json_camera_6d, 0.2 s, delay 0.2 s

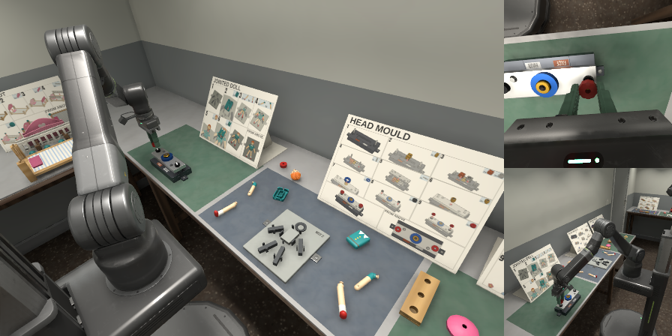R -420 -108 1188, 10 79 60, -68 -38 62, 28. Base. Camera 687, -11 -79 -60
{"arm": {"position": [-0.420, -0.108, 1.188], "rotation": [-0.725, 0.475, -0.499, -0.681, -0.384, 0.623], "gripper": 0.028}, "base": [0.000, 0.000, 0.000]}

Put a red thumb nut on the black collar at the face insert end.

{"arm": {"position": [-0.420, -0.102, 1.194], "rotation": [-0.725, 0.473, -0.501, -0.681, -0.385, 0.623], "gripper": 0.000}, "base": [0.000, 0.000, 0.000]}
